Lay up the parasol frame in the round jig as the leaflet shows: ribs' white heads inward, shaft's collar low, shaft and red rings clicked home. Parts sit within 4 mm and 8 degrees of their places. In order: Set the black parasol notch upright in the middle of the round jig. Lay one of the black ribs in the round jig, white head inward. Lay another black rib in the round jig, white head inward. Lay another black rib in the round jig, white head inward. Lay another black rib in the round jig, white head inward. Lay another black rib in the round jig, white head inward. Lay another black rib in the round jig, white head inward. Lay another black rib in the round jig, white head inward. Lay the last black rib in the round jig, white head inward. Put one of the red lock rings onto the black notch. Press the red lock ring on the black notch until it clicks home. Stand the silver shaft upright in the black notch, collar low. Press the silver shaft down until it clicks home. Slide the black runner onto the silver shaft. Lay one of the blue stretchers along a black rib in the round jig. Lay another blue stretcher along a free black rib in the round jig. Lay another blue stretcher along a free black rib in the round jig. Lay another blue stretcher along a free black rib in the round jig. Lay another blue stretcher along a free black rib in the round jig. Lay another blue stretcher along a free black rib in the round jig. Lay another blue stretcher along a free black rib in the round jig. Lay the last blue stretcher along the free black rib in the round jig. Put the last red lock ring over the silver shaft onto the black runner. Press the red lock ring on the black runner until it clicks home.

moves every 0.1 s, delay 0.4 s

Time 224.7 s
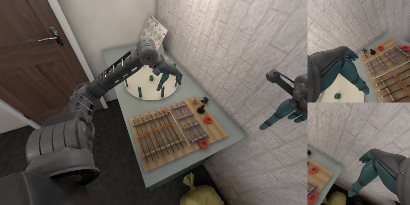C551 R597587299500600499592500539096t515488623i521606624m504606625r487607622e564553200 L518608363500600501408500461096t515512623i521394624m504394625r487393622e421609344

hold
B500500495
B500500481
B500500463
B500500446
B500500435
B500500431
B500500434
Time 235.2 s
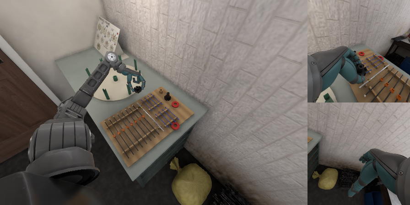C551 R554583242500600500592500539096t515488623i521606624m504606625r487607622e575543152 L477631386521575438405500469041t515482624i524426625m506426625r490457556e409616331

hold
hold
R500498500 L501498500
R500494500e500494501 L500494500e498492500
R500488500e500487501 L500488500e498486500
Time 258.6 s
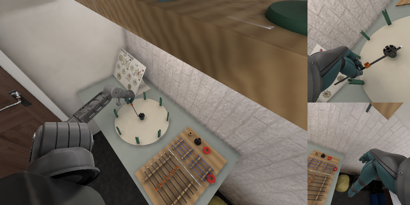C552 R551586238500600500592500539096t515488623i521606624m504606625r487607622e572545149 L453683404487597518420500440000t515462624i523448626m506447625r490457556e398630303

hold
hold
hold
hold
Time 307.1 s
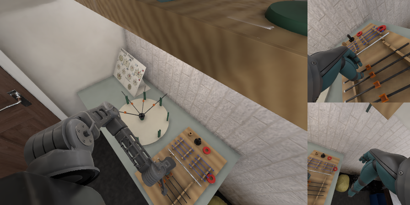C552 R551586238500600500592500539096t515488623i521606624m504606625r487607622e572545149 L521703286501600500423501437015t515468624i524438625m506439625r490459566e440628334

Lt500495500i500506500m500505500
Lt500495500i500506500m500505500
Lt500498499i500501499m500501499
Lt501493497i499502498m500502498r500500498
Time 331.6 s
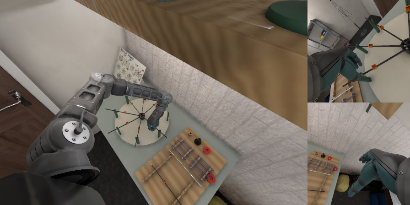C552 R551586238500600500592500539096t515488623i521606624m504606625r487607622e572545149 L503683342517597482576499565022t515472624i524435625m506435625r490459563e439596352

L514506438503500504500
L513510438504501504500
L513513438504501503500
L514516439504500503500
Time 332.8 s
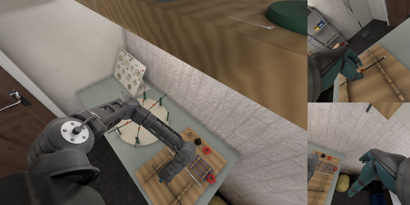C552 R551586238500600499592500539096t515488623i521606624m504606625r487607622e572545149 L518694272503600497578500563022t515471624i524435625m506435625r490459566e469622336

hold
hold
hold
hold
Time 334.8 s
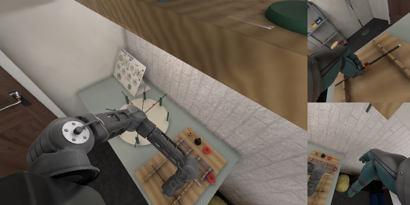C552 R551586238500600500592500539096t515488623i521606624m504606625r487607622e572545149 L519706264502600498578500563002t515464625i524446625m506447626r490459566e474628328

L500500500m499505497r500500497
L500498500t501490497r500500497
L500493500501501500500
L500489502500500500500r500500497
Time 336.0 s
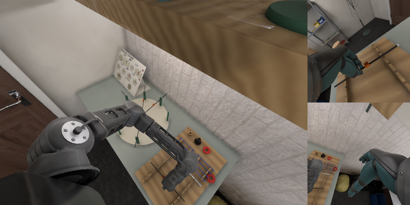C552 R551586238500600500592500539096t515488623i521606624m504606625r487607622e572545149 L519697274503600498573499568000t515461624i523446625m506446625r490458558e466621337

L498478562498487497500
L497480563498486497500
L498481563498487497500
L497483564498487496500
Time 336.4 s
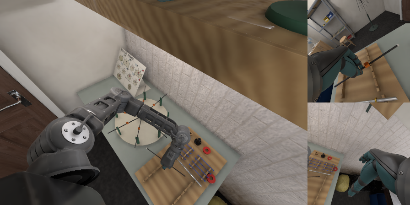C552 R551586238500600500592500539096t515488623i521606624m504606625r487607622e572545149 L518687298508600495560499580000t515461624i523446625m506446625r490458556e452609347

L497485564499487496500
L497488565499486496500t500491497r499499500
L497492565499486496500
L497499564499486496500
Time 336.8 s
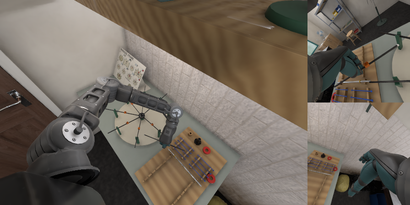C552 R551586238500600500592500539096t515488623i521606624m504606625r487607622e572545149 L518679323513599493544500590000t515461624i523446625m506446625r490458556e442599352

L497506563500486496500
L497514557500488497500
L498521547500491497500
L499523533500494498500
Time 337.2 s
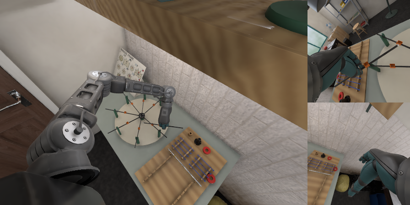C552 R551586238500600500592500539096t515488623i521606624m504606625r487607622e572545149 L517674349520598495526500597000t515461624i523446625m506446625r489457556e438595353

L500519519501497499500
L500512509
L500506503
hold
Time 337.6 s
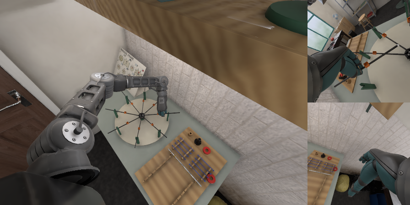C552 R551586238500600500592500539096t515488623i521606624m504606625r487607622e572545149 L516681371525597497511500599000t515461624i523446625m506446625r489457556e444600351

hold
hold
hold
hold
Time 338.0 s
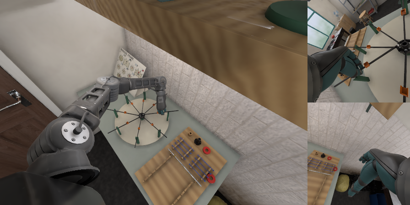C552 R551586238500600500592500539096t515488623i521606624m504606625r487607622e572545149 L516685375525597498509500600000t515461624i523446625m506446625r489457556e447602351

hold
L499500500500502499500
L499500501500503498500
L499502501500503499500
L500505501
L500509500
L500510499
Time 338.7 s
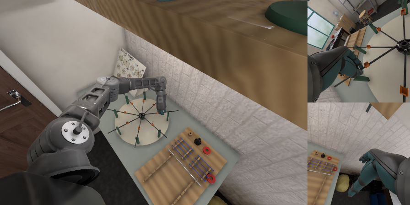C552 R551586238500600500592500539096t515488623i521606624m504606625r487607622e572545149 L516685375526597498511499599000t515461624i523446625m506446625r489457556e447602351

L500510499
L500508500
L500507500501500501500
L500506500501500502500
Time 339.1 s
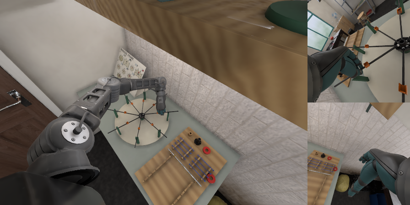C552 R551586238500600500592500539096t515488623i521606624m504606625r487607622e572545149 L516687375527596497513499599000t515461624i523446625m506446625r489457556e448604350

L501505500
L501504500500499502500
hold
hold
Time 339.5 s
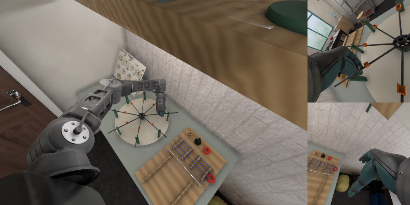C552 R551586238500600500592500539096t515488623i521606624m504606625r487607622e572545149 L516691375526597498512499599000t515461624i523446625m506446625r489457556e450605350

hold
hold
hold
Lt499491497i500504499m500505498
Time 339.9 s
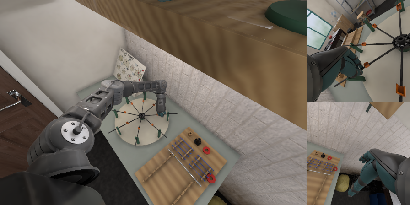C552 R551586238500600500592500539096t515488623i521606624m504606625r487607622e572545149 L516692375524597498512499599000t515461624i523446625m506446625r489457556e451606349

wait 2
Lt500495499i499502499m500503499
Lt501500500i499500500m499500500
L500501500t500502500i500498500m500498500
Lt500504500i500496500m500496500
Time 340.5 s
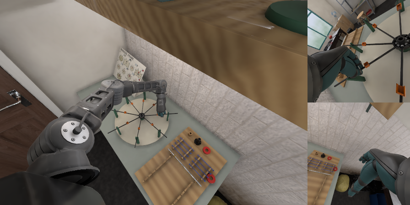C552 R551586238500600500592500539096t515488623i521606624m504606625r487607622e572545149 L516692375524597498512499599000t514461624i524446625m506446625r489457556e451605349

Lt500510500i500489500m500489500r500501502
Lt500522500i500478500m500478500r501502506
Lt500525500i500475500m500474500r501503507
Lr501502506
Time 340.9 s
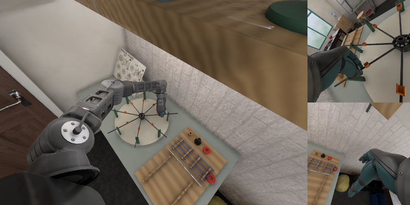C552 R551586238500600500592500539096t515488623i521606624m504606625r487607622e572545149 L516692375524597498512499599003t515463625i523444625m506445626r489457556e451606349

Lr500501504
Li500497500r500500503
hold
hold
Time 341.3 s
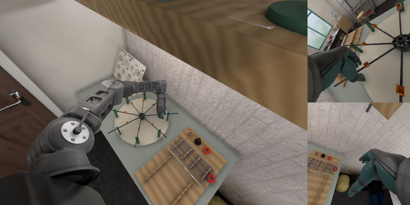C552 R551586238500600500592500539096t515488623i521606624m504606625r487607622e572545149 L516692375524597498512499599049t515485625i524421626m506421626r490459562e451606349

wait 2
L500497500
L500493499
L503487497500497501500
L508481494500493501500
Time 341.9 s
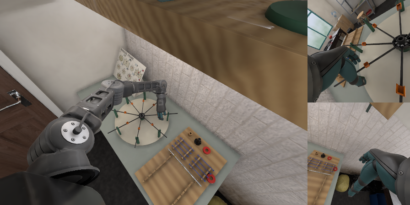C552 R551586238500600500592500539096t515488623i521606624m504606625r487607622e572545149 L516692375524597498512499599060t515491625i524416625m506416626r490460566e451606349

L516478488500486502500
L524479481499479504500
L531482474498473505500
L537483470498471505500
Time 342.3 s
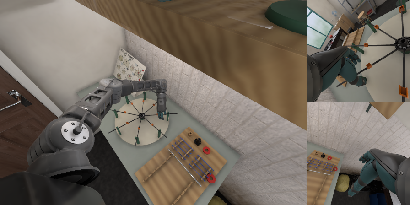C552 R551586238500600500592500539096t515488623i521606624m504606625r487607622e572545149 L517687374523597500507499600060t515491625i524416625m506416626r490460566e448603350

L540485468498470505500
L543487467498470505500
L545490465497469505500
L547492463496470504500
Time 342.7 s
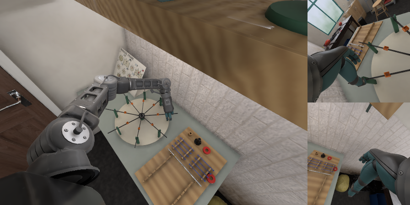C552 R551586238500600500592500539096t515488623i521606624m504606625r487607622e572545149 L529679365516599504474500597060t515491625i524416625m506416626r490460566e444600352

L549494462496471503500
L550498460496473503500e526506497
L551503459496477502500
L551508460497482502500
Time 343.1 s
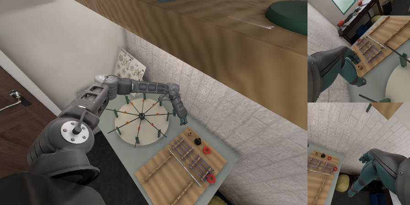C552 R551586238500600499592500539096t515488623i521606624m504606625r487607622e572545149 L546675351507600505437500578060t515491625i524416625m506416626r490460566e447600352

L549515461498488501500
L546523463499493500500
L541532467
L535539471
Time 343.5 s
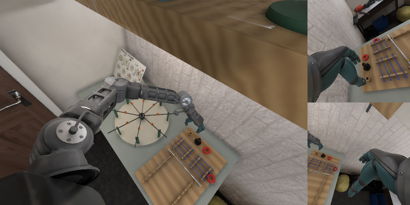C552 R551585238500600499592500539096t515488623i521606624m504606625r487607622e572545149 L566675334502600501416501554060t515491625i524416625m506416626r490460566e460604349

L528543477
L519542484
L512535491
L506524495
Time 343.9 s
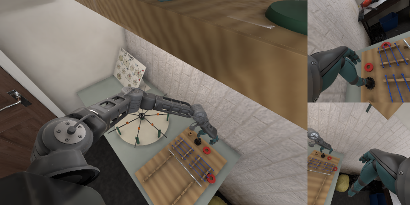C552 R551585238500600499592500539096t515488623i521606624m504606625r487607622e572545149 L583687320502600499413502548060t515491625i524416625m506416626r490460566e477613339

L503513498
hold
L500501501
hold
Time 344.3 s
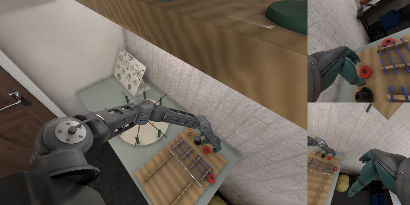C552 R551585238500600499592500539096t515488623i521606624m504606625r487607622e572545149 L589701315502600499412502548060t515491625i524416625m506416626r490460566e486619329

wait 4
L500503499
L500506499
L499510498499500501500
L499512498
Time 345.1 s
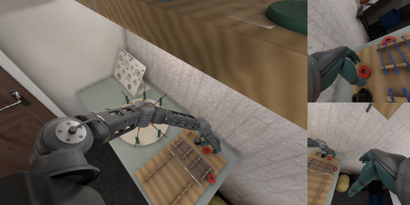C552 R551585238500600500592500539096t515488623i521606624m504606625r487607622e572545149 L589702315502600499412502548060t515491625i524416625m506416626r490460566e486620329

L499512498
L500510499
L500506500
hold
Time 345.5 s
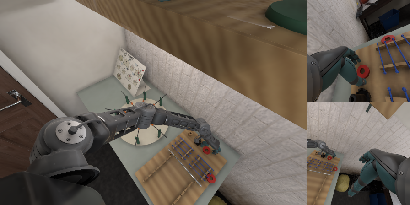C552 R551585238500600500592500539096t515488623i521606624m504606625r487607622e572545149 L589706315501600499412502548060t515491625i524416625m506416626r490460566e487621326

L500501501
hold
hold
hold
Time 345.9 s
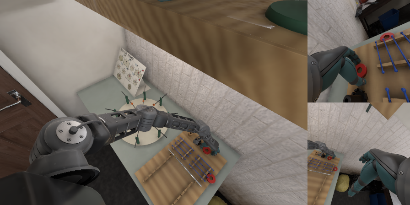C552 R551585238500600500592500539096t515488623i521606624m504606625r487607622e572545149 L589709314501600499412502548060t515491625i524416625m506416625r490460566e488622325

Lt500495500i500505500m500505500
hold
Lt500495500i500505500
Lt500496500i500505500m500505500
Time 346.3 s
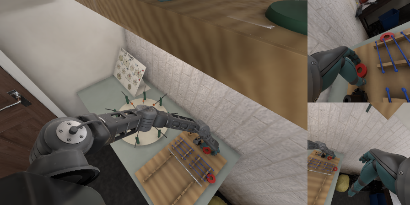C552 R551585238500600500592500539096t515488623i521606624m504606625r487607622e572545149 L589709315501600499412502548060t515491625i524416625m506416625r490460566e488622325

Lt500496500i500505500m500505500
Lt500496500i500505500m500505500
Lt500496500i500505500m500505500
Lt500499500i500501500m501500500
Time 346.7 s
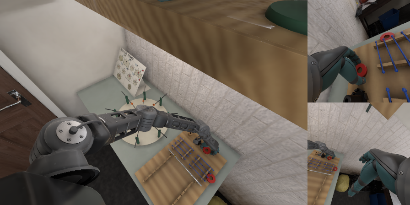C552 R551585238500600500592500539096t515488623i521606624m504606625r487607622e572545149 L589709315501600499412502548050t515486625i524422625m506421625r490460566e488622325

Lt501495499i500502499m500501499r500500499
Lt501490498i500503499m500503499r500500497
hold
Li499505500m500504500r500500497
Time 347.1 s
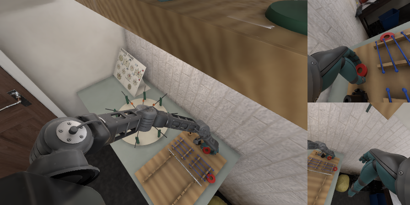C552 R551585238500600500592500539096t515488623i521606624m504606625r487607622e572545149 L589709315501600499412502548046t515485625i524425626m506425625r490460566e488622325

Lm500505499r500500497
L500501500
Lm500504499r500500497
hold
Lr500499497
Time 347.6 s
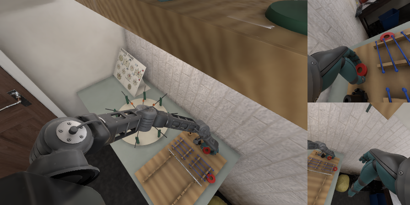C552 R551585238500600500592500539096t515488623i521606624m504606625r487607622e572545149 L589709315501600499412502548044t515484624i524425625m506425625r490460562e488622325

hold
hold
Lr500499498
L499500500
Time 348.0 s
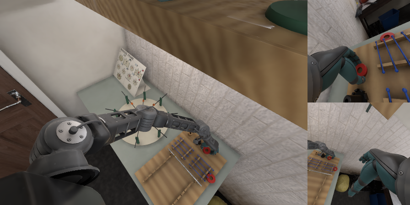C552 R551585238500600500592500539096t515488623i521606624m504606625r487607622e572545149 L589709315501600498412502548044t515484624i524425626m506425625r490460559e488622325

L499496500
L499491500
L499485501501499500500
L496479503
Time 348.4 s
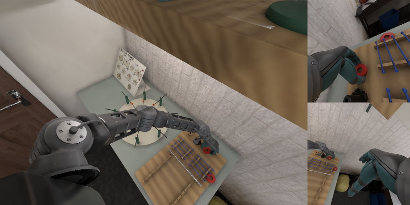C552 R551585238500600500592500539096t515488623i521606624m504606625r487607622e572545149 L589709315501600498412502548044t515484624i523425626m506425625r490458557e488622325

L488469507500499500500
L479460512500498500500
L470456518500496500500
L462460522499495500500
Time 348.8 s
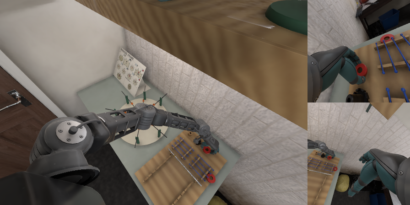C552 R551585238500600500592500539096t515488623i521606624m504606625r487607622e572545149 L588705315501600499412501548044t515484624i523425626m506425625r490458556e485620329

L455467525499495501500
L450474527499495501500
L448480528500494500500
L446486530500494500500
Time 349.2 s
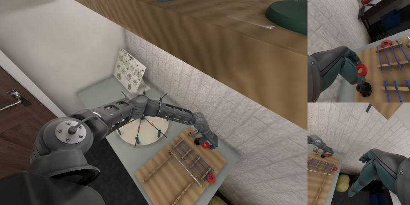C552 R551585238500600500592500539096t515488623i521606624m504606625r487607622e572545149 L579689320502600500410502544044t515484624i523425626m506425625r490458556e471611342

L446491530500494500500
L446495531499494501500
L445498531499494501500
L445500531500494500500
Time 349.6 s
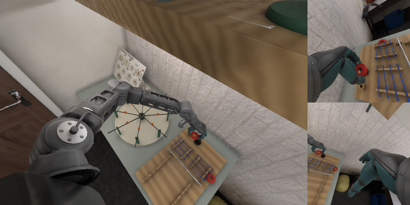C552 R551585238500600500592500539096t515488623i521606624m504606625r487607622e572545149 L559679331502600500407502537044t515484624i523425626m506425625r490458556e449601351

L444503531500494500500
L445505531500495500500
L445507531500495500500
L446509531500494500500
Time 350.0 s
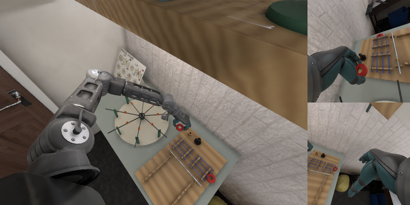C552 R551585238500600500592500539096t515488623i521606624m504606625r487607622e572545149 L537677344501600500404501529044t515484624i523425626m506425625r490458556e431589353

L445511531500494501500
L445512530500494501500t499492499i500505499r499499500
L446513530500494500500
L448515529500494500500
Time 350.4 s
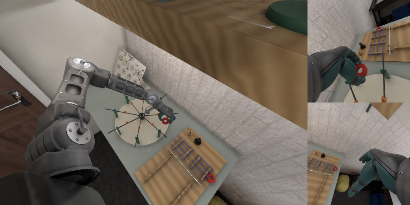C552 R551585238500600500592500539096t515488623i521606624m504606625r487607622e572545149 L516679356502600500402501522044t515484624i523425626m506425625r490458556e420576352

L452516527500495500500
L459516523500496500500
L472512516t502491499
L484508509
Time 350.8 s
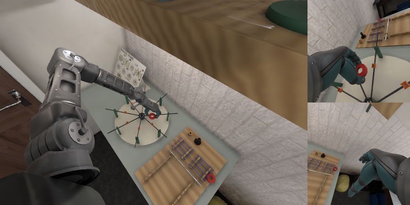C552 R551585238500600500592500539096t515488623i521606624m504606625r487607622e572545149 L494684369500600500401500513044t514484624i524426625m506425625r489457556e415569350

L494504503
hold
hold
hold
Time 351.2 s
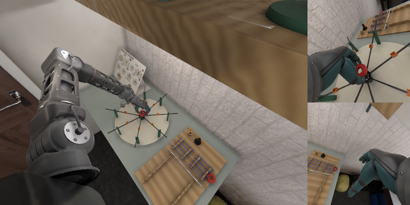C552 R551585238500600500592500539096t515488623i521606624m504606625r487607622e572545149 L479690377500600500400500509044t514484624i524426625m506425625r489457556e414570349

hold
hold
hold
hold
L500503500
